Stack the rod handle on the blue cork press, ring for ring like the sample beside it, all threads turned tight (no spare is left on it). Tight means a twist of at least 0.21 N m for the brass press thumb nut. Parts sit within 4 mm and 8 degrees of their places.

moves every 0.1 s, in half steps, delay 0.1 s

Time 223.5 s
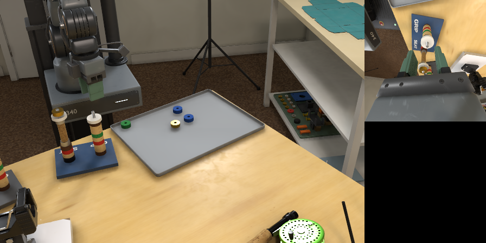C533 R436631491500600500564500423041e405543562

R589536534500426500500
R589546534500428500500
R588552533502430499500
R587554531502430499500
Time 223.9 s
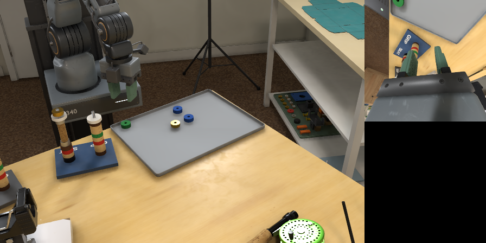C533 R456639499499600500595501467041e411545558

R584556531500430497500
R585556533500432497500
R587554531500432500500
R585554533500430500500
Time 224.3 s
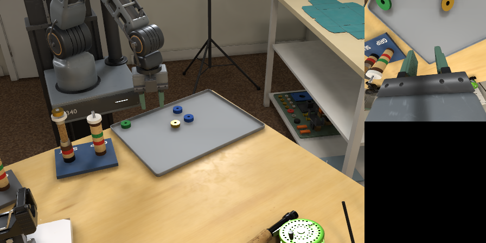C533 R474651506499600500598500518041e423548552

R584554531502432499500
R579556528500436497500
R569556526500444497500
R543552516500466500500
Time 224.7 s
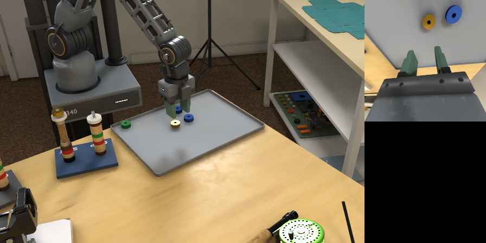C533 R492662512500600500578500563041e437555548

R518544506500486500500
R506524500
R501508502
hold
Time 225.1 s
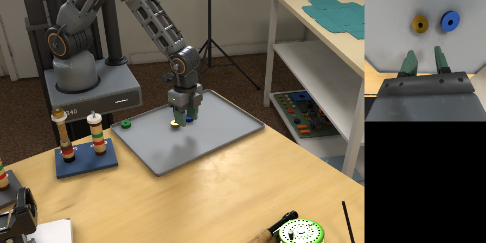C533 R496670514500600500570500571041e444561546

hold
R483510514
R469520531
R461526541
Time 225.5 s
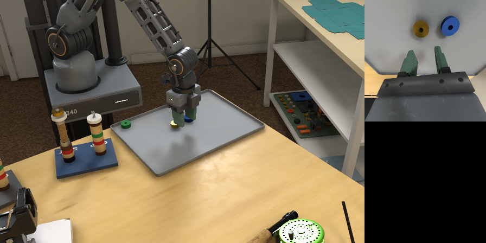C533 R493671516500600500570500571041e443560547

R461532538
R474536525
R489532512
R498520504
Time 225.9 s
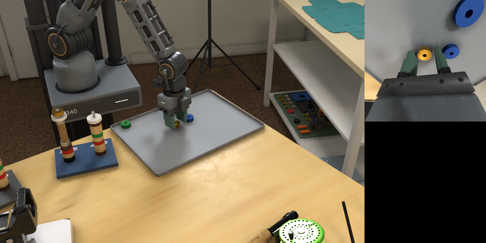C533 R487678523500600500570500571041e443559548

hold
hold
R499500498500498500494
hold
R500500500500500500500
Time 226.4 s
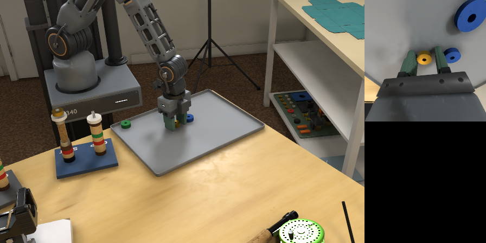C533 R487680523500600500570500571041e444560548

hold
hold
R500498500500500500494
hold
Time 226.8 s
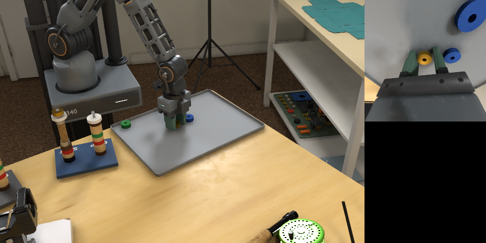C533 R487680523500600500570500571035e444560548

R500500500500500500494
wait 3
R500500500500500500494
hold
hold
R496478498500496500500
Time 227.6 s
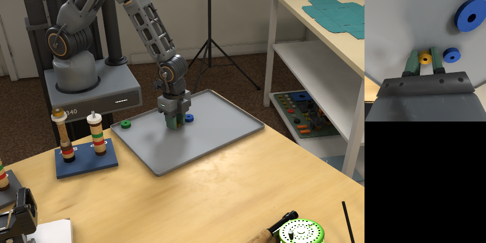C533 R487680523500600500570500571027e444560548

R489456493500488500500
R470446483500464500500
R452448475500440500500
R441450471500428500500
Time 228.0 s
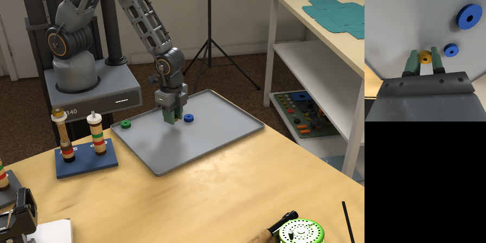C533 R484672521500600500560500580027e439556550

R437454469500424500500
R439458468500424500500
R439458468498424501500
R439456468498422501500
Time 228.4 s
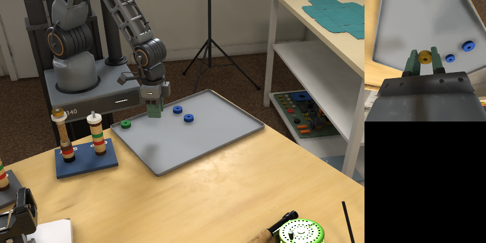C533 R471662515501600500509500600027e426550552

R439456468500422503500
R440458467501422502500
R440458467500422500500
R439456468500422500500
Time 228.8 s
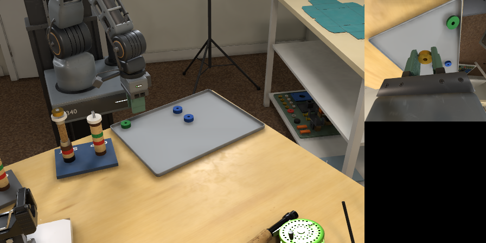C533 R458653508500600500453500588027e416546555

R439456468498422501500
R440458467498424501500
R440458467500424500500
R442458468500424500500
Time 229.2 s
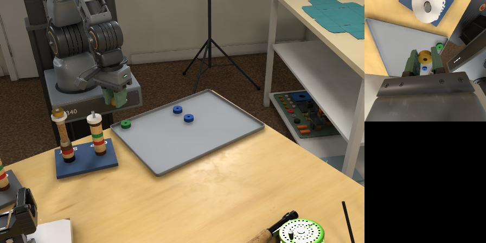C533 R445643501500600500412500548027e409544560

R446462473498430501500
R460484481498450501500
R478506487500470500500
R492512494500486500500
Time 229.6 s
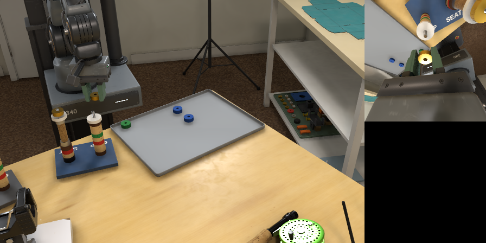C533 R433636495500600500400500502027e405543563

hold
hold
hold
R500502484
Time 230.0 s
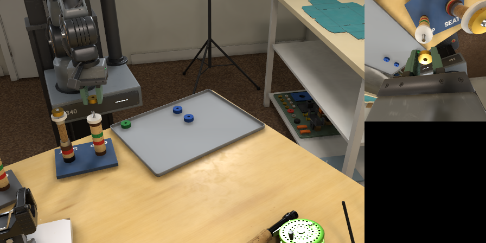C533 R432638495500600500400500496027e405543562

R500506469
R500512469
R500514479
R501508489
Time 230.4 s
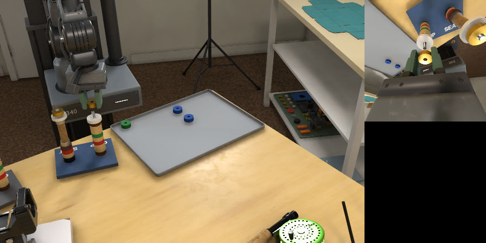C533 R432639490500600500400500496027e407544558

hold
hold
hold
R500502500
R497504500
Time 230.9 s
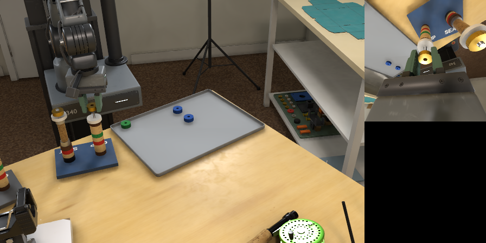C533 R432641488500600500400500496027e407545556

R497506500
R500508500
R500510500
R500510500
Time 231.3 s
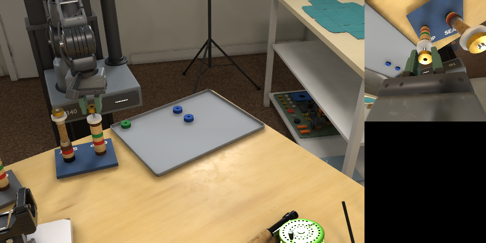C533 R432642488500600500400500496027e408545555

R500510500
R500510500
R500510500
R500508500
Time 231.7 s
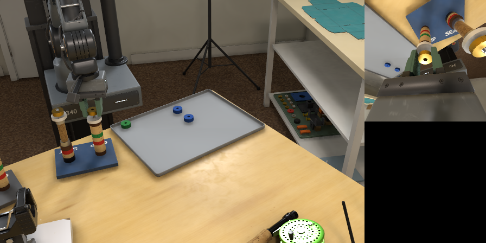C533 R432644488500600500400500496027e408545554

R500506500
R500500500
hold
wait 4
R498500501500544500500
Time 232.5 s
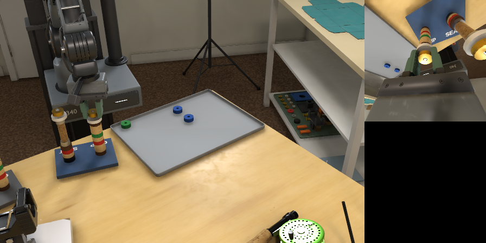C533 R432645488500600500400500496027e408545553

R498500501500590500500
R498500501500606500500
R500500500500608500500
R500500500500608500500
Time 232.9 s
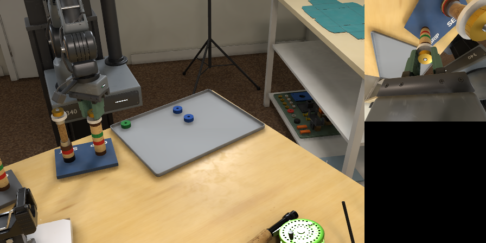C533 R432645488500600499411500546027e408545553

R500500500500608500500
R500500500500608500500
R500500500500608500500
R500500500502608499500
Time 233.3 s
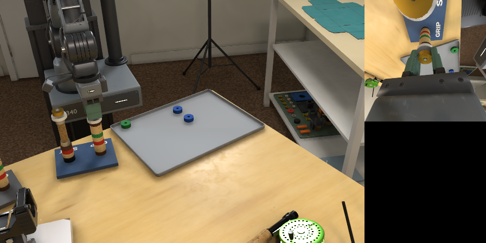C533 R432645488500600500472500596027e408545553

R500500500502608499500
R500500500500608500500
R500500500500608500500
R500500500500608500500
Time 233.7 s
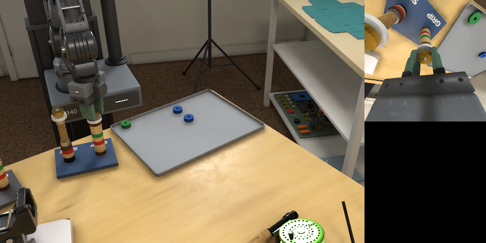C533 R432645488500600500550500587027e408545553

R500500500500608500500
R500500500500608500500
R500500500500608500500
R500500500500608500500
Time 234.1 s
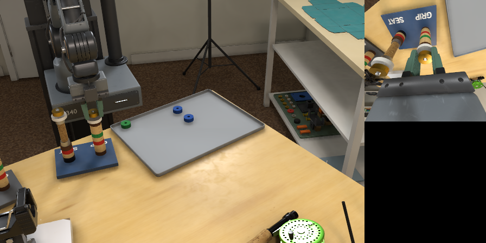C533 R432645488500600500597500524027e408545553

R500500500500608500500
R500500500500608500500
R500500500500610500500
R500500500500610500500
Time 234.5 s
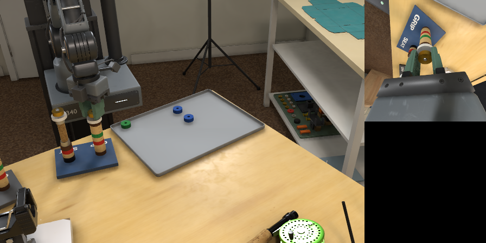C533 R432645488500600500584500446027e408545553

R500500500500608500500
R500500500500608500500
R500500500500608500500
R500500500500608500500
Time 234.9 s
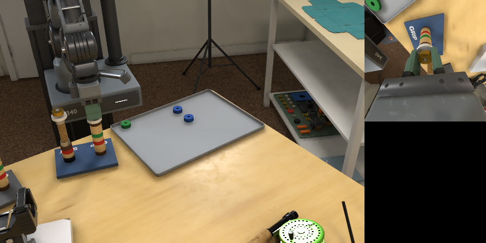C533 R432645488500600500519500402027e408545553

R498500501500608500500
R498500501500608500500
R498500501500600500500
R498500501500564500500
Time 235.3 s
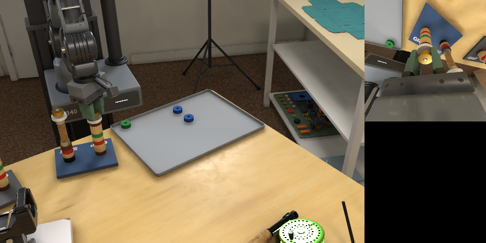C533 R432645488500600500442500419027e408545553

hold
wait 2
R500500500
R500500500500500500512
hold
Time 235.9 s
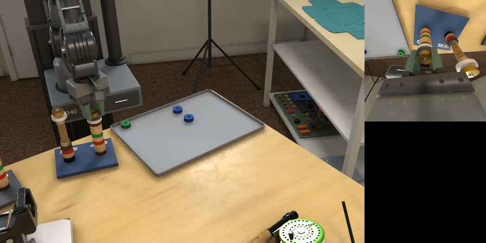C533 R432645488500600500421500438027e408545553

hold
hold
hold
hold
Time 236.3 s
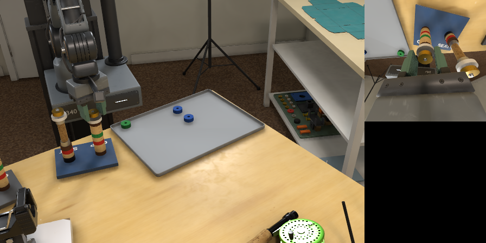C533 R432646488500600500421500438039e408545553

R502500499500492500500
R502498499500456500500
R500496500500416500500
R498498501500396500500
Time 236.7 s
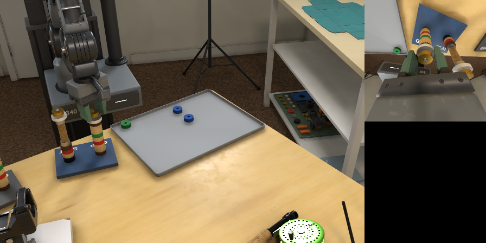C533 R432645488500600500445500416039e408545553

R500500500500392500500
R500500500500392500500
R500500500500392500500
R500500500500392500500
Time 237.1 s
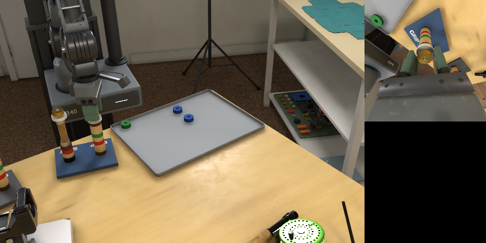C533 R432645488500600500512500401039e408545553

R500500500500392500500
R500500500500392500500
R500500500500392500500
R500500500500392500500
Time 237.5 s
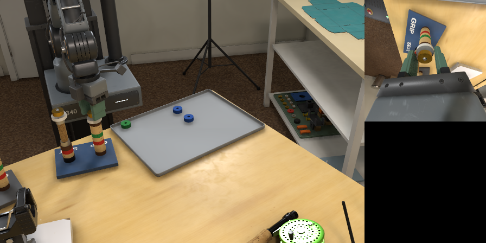C533 R432645488500600500580500441039e408545553

R500500500500392500500
R500500500500392500500
R500500500500392500500
R500500500500392500500
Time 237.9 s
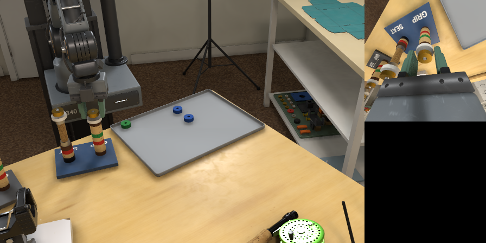C533 R432645488500600500599500517039e408545553

R500500500500392500500
R500500500500392500500
R500500500500392500500
R500500500500392500500
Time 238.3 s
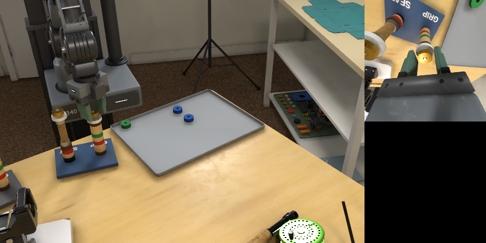C533 R432645488500600500556500583039e408545553

R500500500500392500500
R500500500500392500500
R500500500500392500500
R500500500500392500500
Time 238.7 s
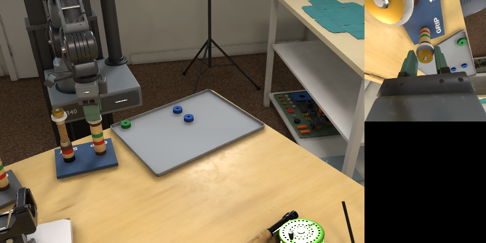C533 R432645488500600500478500598039e408545553

R500498500500392500500
R500498500500392500500
R500500500500392500500
R500500500499392498500
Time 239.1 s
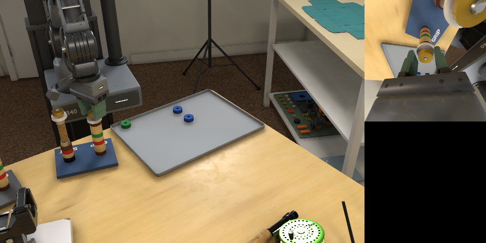C533 R432645488500600500414500552039e408545553

R500500500499400498494
R500500500500438500500
R500500500500478500500
hold
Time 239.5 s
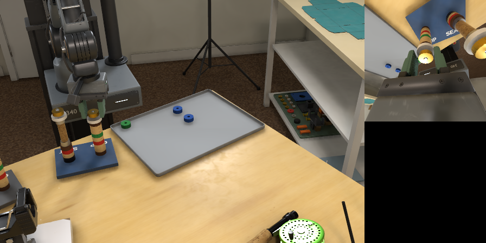C533 R433645488500600500400500496034e408545553

R498500501500500500494
hold
R502500499500500500494
hold
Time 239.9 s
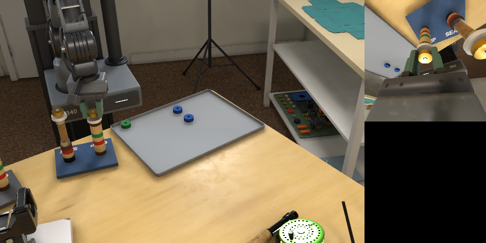C533 R432645488500600500400500496029e408545553

R502500499500508500494
R502500499500546500500
R501500502500586500500
R501500502500604500504
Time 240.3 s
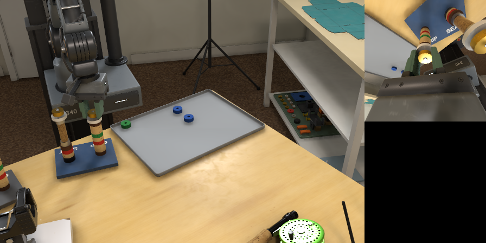C533 R432645488500600500402500518027e408545553

R501500502500608500500
R503500500500610500500
R503500500500610500500
R503500500500610500500
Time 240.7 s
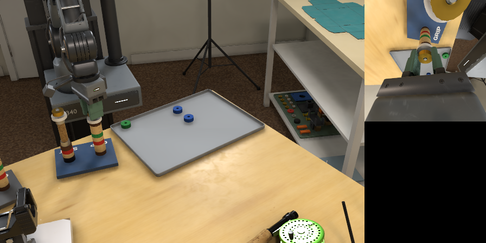C533 R432645488500600500445500583027e408545553

R503500500500610500500
R503500500500610500500
R503500500500610500500
R503500500500610500500
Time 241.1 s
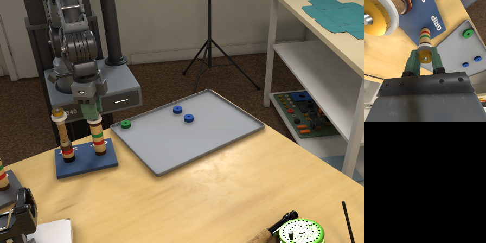C533 R432645488500600500522500598027e408545553

R503500500500610500500
R502500499500608500500
R502500499500608500500
R502500499500610500500
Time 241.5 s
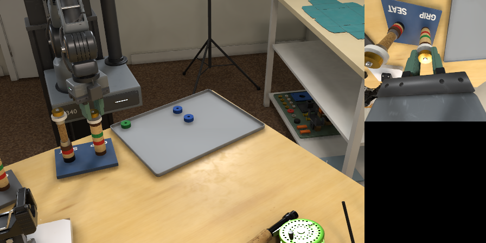C533 R432645488500600500585500552027e408545553

R502500499500610500500
R502500499500610500500
R502500499500610500500
R502500499500608500500
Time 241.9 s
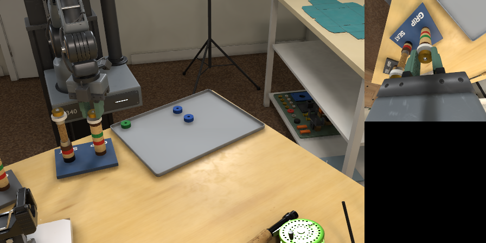C533 R432645488500600500596500473027e408545553

R502500499500608500500
R502500499500608500500
R502500499500608500500
R502500499500608500500
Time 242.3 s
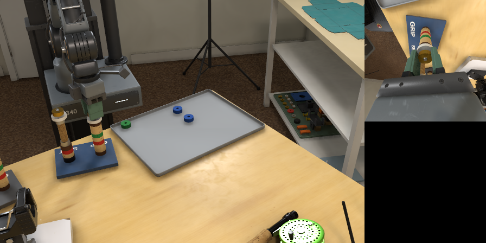C533 R432645488500600500547500412027e408545553

R500500500500608500500
R500500500500608500500
R500500500500608500500
R500500500500608500500
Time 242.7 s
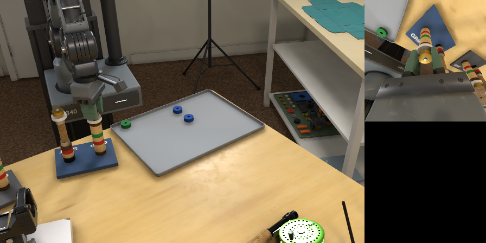C533 R432645488500600500469500405027e408545553

R500500500500602500500
R500500500500564500500
hold
R500500500500504500500
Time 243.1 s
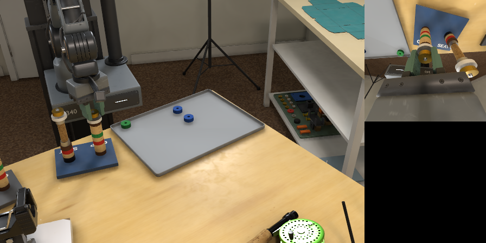C533 R432645488500600500422500438027e408545553

hold
hold
R500500500500500500512
hold
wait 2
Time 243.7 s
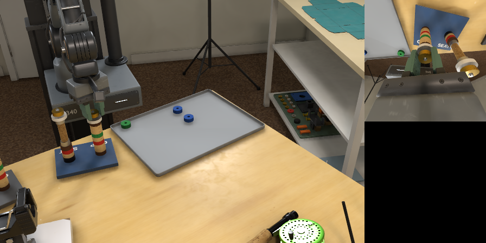C533 R432645488500600500421500438027e408545553

hold
hold
R500500500500492500500
R500500500500454500500
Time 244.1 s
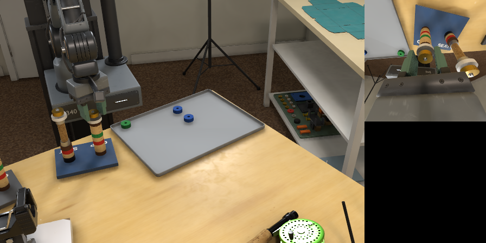C533 R432645488500600500421500438039e408545553

R500500500500414500500
R500500500500396500500
R500500500500392500500
R500500500500392500500
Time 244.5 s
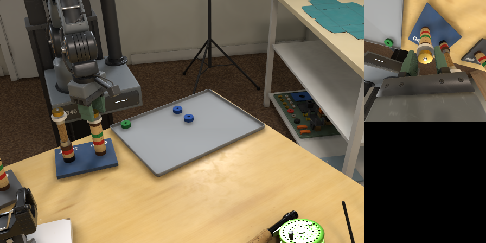C533 R432645488500600500463500407039e408545553

R500500500500392500500
R500500500500392500500
R500500500500392500500
R500500500500392500500
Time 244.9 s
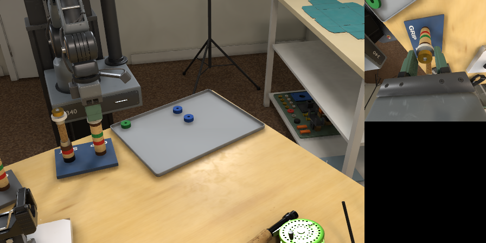C533 R432645488500600500542500409039e408545553

R500500500500392500500
R500500500500392500500
R500500500500392500500
R500500500500392500500
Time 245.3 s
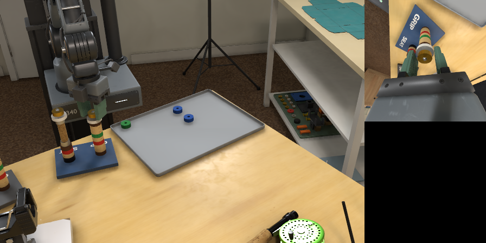C533 R432645488500600500595500468039e408545553

R500500500500392500500
R500500500500392500500
R500500500500392500500
R500500500500392500500
